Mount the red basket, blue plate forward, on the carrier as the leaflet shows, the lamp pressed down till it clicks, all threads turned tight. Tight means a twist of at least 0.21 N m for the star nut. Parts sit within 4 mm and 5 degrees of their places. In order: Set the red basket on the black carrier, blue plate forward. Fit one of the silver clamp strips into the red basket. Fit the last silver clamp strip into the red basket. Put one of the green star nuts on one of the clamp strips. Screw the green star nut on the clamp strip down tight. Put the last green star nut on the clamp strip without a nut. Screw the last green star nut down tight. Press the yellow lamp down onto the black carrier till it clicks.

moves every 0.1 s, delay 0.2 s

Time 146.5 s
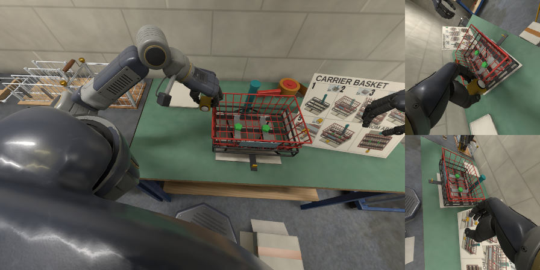C558 R622586313500600500426500567030t515524624i521570625m504569625r487570622l473572609e629570232 L509595341503595530400500509031t515478624i524431626m506431625r490457556l478458550e415580325 E528558

L529498455500499500500t504464487
L529502455i497520494
L530506456e553481526
L531511458e558484522
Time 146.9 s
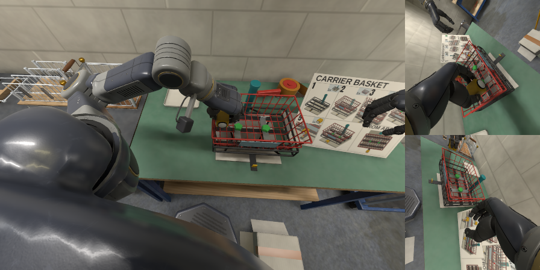C558 R622586313500600500426500567030t515524624i521570625m504569625r487570622l473572609e629570232 L522593321502595530400500508031t515478624i524431626m506431625r490457556l478458550e431572338 E528558

L532518463499499499500
L533526470t504461485i498522493m500518493
L531534481t504460483i498523492m500519492
L528540491t504459483e528518496
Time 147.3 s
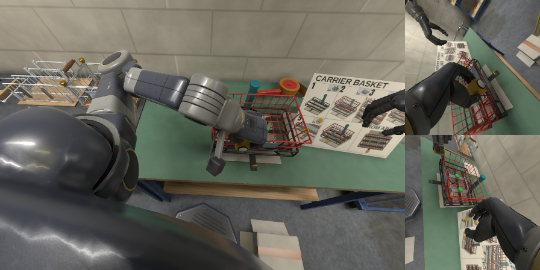C558 R622586313500600500426500567030t515524624i521570625m504569625r487570622l473572609e628570232 L536600304502595530400500507031t515477624i523431626m505431625r490457556l478458550e457568345 E528558

L522539498
L516534502
L509526503
L503517502500499500500
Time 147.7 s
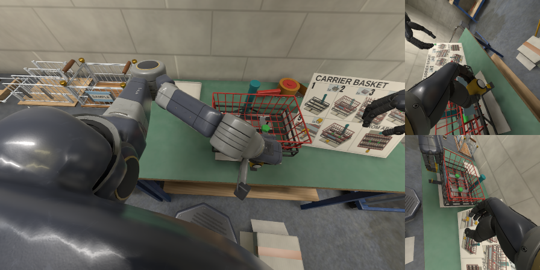C558 R622586313500600500426500567030t515524624i521570625m504569625r487570622l473572609e628570232 L548617301502595530400500507031t515477624i523431626m506431625r490457556l478458550e466577343 E528558

L500507501
hold
hold
hold
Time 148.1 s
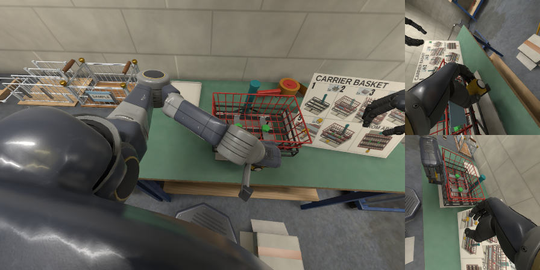C558 R622586313500600500426500567030t515524624i521570625m504569625r487570622l473572609e628570232 L550623302502595530400500506031t515477624i523431626m506431625r490457556l478458550e466579342 E528558

L498500499
L499501499
L499502500
L499502500500501500500
L499503499500501501500
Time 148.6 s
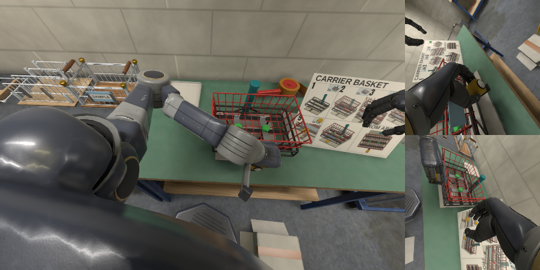C558 R622586313500600500426500567030t515524624i521570625m504569625r487570622l473572609e628570232 L550624302502595530400500506031t515477624i523431626m506431625r490457556l478458550e466580342 E528558

L499503499t503459483
L499503499
L499503500
L499503499
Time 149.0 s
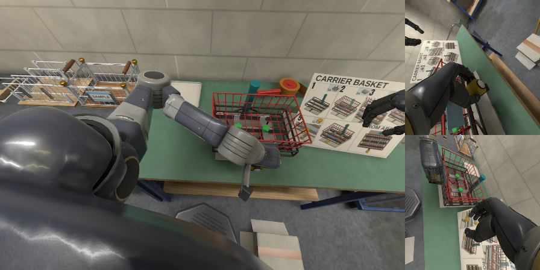C558 R622586313500600500426500567030t515524624i521570625m504569625r487570622l473572609e628570232 L550625302501595530400499507031t514477624i523431626m506431625r490457556l478458550e466580342 E528558

L499503499
L499504499
L498504500
L498504500
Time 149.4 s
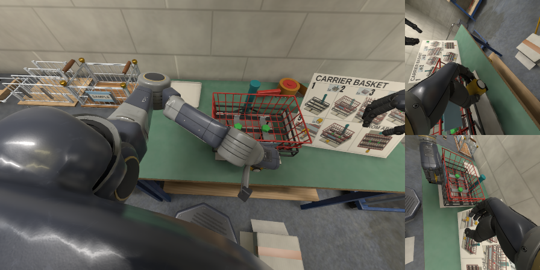C558 R622586313500600500426500567030t515524624i521570625m504569625r487570622l473572609e628570232 L550627302501595530400499507031t514477624i523431626m506431625r490457556l478458550e466581342 E528558

L498504499e500499500
L498504499
L498504499
L498504500t504461484
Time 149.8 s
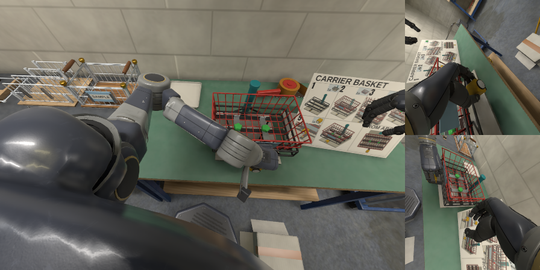C558 R622586313500600500426500567030t515524624i521570625m504569625r487570622l473572609e628570232 L550629302501595530400499507031t514477624i523431626m506430625r490457556l478458550e465582342 E528558

L498503499
hold
L498500499t505459483
hold
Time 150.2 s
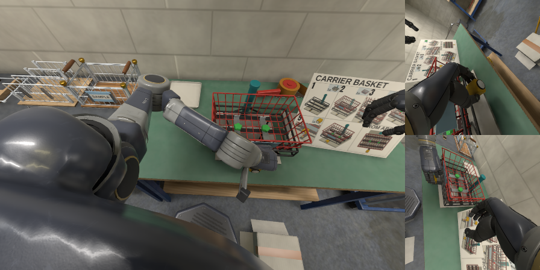C558 R622586313500600500426500567030t515524624i521570625m504569625r487570622l473572609e628570232 L550630302502595530400499507031t513477624i523431626m506430625r490457556l478458550e465583341 E528558

hold
L498503499500499500500
L498506499500498500500
L498508500
L498511500
L498513500
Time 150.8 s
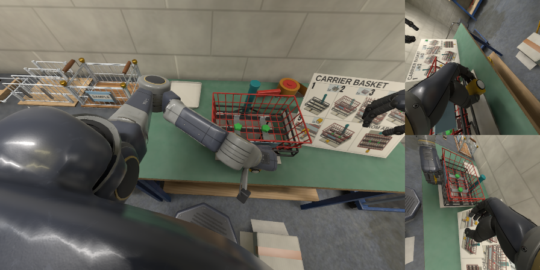C558 R622586313500600500426500567030t515524624i521570625m504569625r487570622l473572609e628570232 L551630302502595530400500505031t512477624i523431625m506430625r490457556l478458550e465584341 E528558

L498515500t508456481i498524492m500521492
Lt509454479i498524491m500522491
Lt509453478i498525491
Lm500522491
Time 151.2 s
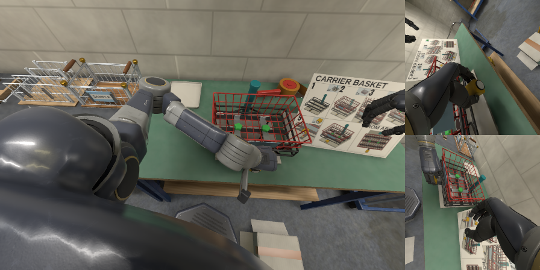C558 R622586313500600500426500567030t515524624i521570625m504569625r487570622l473572609e629570233 L551631302503595531400501505031t511478624i522432625m505431624r490457556l478458550e466585341 E528558

Lt509452477m500522491
Lt509451476i498525490m499523490
L497509500
L497504500i497525491
L497500500
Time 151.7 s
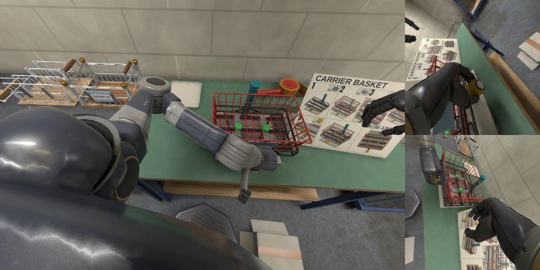C558 R622586313500600500426500567030t515524624i521570625m504569625r487570622l473572609e629570233 L551631302502595530400501505030t512478624i524432625m505431624r490457556l478458550e466584341 E528558

L497496499t508453478i497524491m501522491
L497496500t508455480m501521491
Lt507457482i499523492m500521492
Lt506459483m499520492
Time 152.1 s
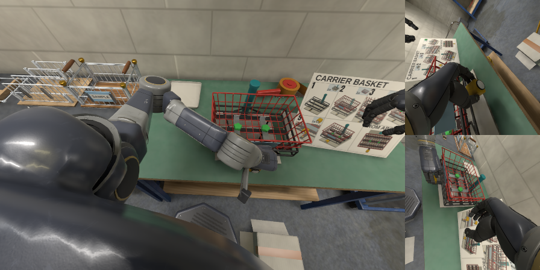C558 R622586313500600500426500567030t515524624i521570625m504569625r487570622l473572609e628570232 L550630301501596529400499505031t513478624i522432625m507431624r490457556l478458550e465584341 E528558

Lt505461484i498521493m499519492
Lt504470491i498516496m500515495
L498500499t501489498i499506499m499505499
L498502499t500501500i500499500m500499500
L498503499500500500500t500502500i500498500m500498500e500498501
Lt500503500i500497500m500497500
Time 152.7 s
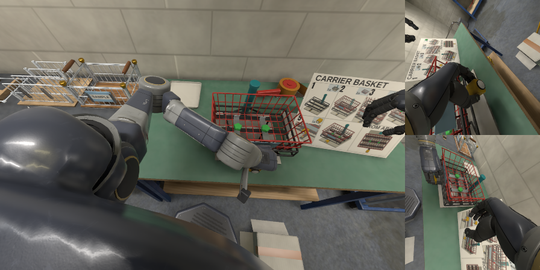C558 R622586313500600500426500567030t515524624i521570625m504569625r487570622l473572609e628570232 L550630302501596530400500505033t513479624i523431626m506430625r490457556l478458550e465584341 E528558

Lt500504500i500497500m500497500
L499499500t501510500i500488500m500488500r500502503l500501503
L499493499t502511500i500487500m500486500
L499486498t502508500i500491500m500491500r500502507l501502506
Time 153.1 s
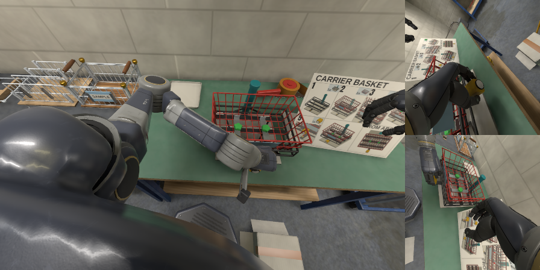C558 R622586313500600500426500567030t515524624i521570625m504569625r487570622l473572609e628570232 L550631302501596529400500505040t513482624i523427626m506426625r490457556l478458551e465583341 E528558

L499478497t501503500m500498500r500500504l501501503
L499471497r500500503
L499465495r500500502l500500502e510480505
L498462492r500500502e514477504
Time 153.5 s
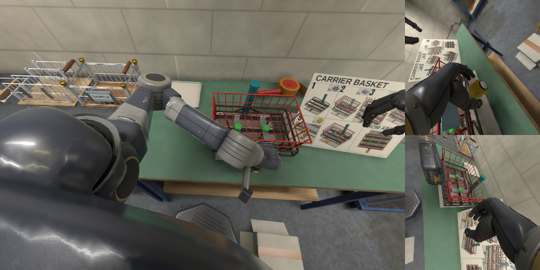C558 R622586313500600500426500567030t515524624i521570625m504569625r487570622l473572609e628570232 L550624301501596529400500505060t515491624i523416626m506415625r490459562l478460556e467579342 E528558

L498465491r500500502
L498472492r500500502l500500502
L498480495
L498487496l501500501
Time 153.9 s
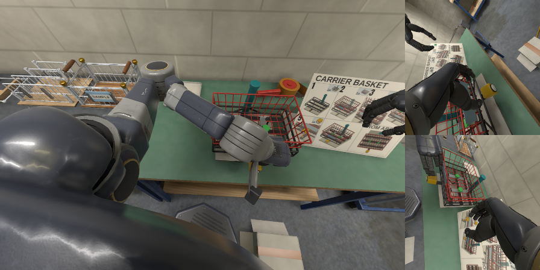C558 R622586313500600500426500567030t515524624i521570625m504569625r487570622l473572609e628570232 L550609298501596530400500505060t515491624i523416626m506416625r490459564l478461558e473571343 E528558

L498494498r500501501l501500501
L499498499
hold
hold
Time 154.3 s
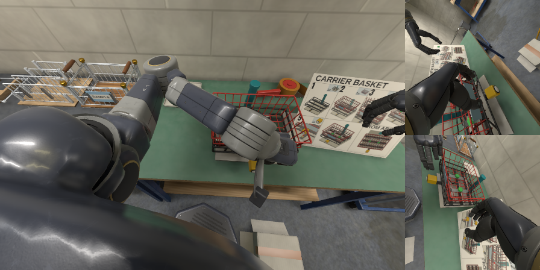C558 R622586313500600500426500567030t515524624i521570625m504569625r487570622l473572609e628570232 L550604297501596529400500505060t515491624i523416626m506416625r490460566l479461560e475569343 E528558

hold
hold
L498500500
L497501500
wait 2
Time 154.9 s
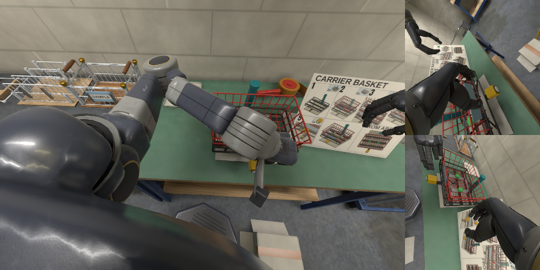C558 R622586313500600500426500567030t515524624i521570625m504569625r487570622l473572609e628570232 L550604297501596530400500505060t515491624i523416626m506416625r490460566l479461560e475570343 E528558

hold
hold
hold
hold
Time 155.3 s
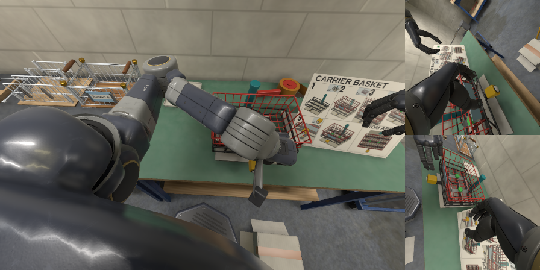C558 R622586313500600500426500567030t515524624i521570625m504569625r487570622l473572609e628570232 L550604297501596530400500505060t515491624i523416626m506416625r490460566l479461560e475570343 E528558

hold
hold
hold
hold
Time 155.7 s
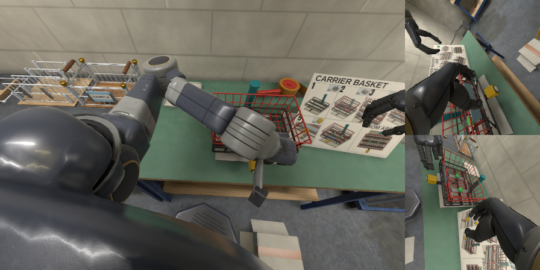C558 R622586313500600500426500567030t515524624i521570625m504569625r487570622l473572609e628570232 L550604297501596530400500505060t515491624i523416626m506416625r490460566l479461560e475570343 E528558

done
